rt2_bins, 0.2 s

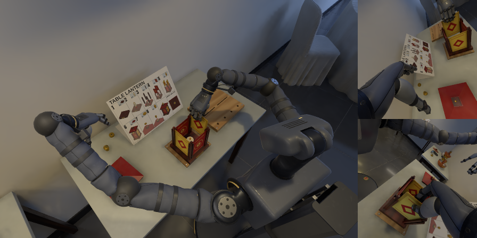R 454 36 1034, -2 4 -100, -35 94 4, 0, tips 15 38 124, 21 54 125, 5 52 125, -12 50 121, -27 51 109. L 540 490 1146, 0 0 -100, -58 82 0, 96, tips 15 12 123, 21 -106 124, 4 -106 125, -13 -107 122, -28 -104 102. Base. Camera 8 435 1795, 52 -32 -79, -53 -85 0

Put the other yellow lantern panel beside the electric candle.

0 128 127 108 128 128 128 255 128 128 128 128 128 128 128 128 128 128 128 128 128 128 128 128 128 128 128 128 128 0 128 128 128 128 128 128 128 128 128 128 128 128 128 128 128 128 128 128
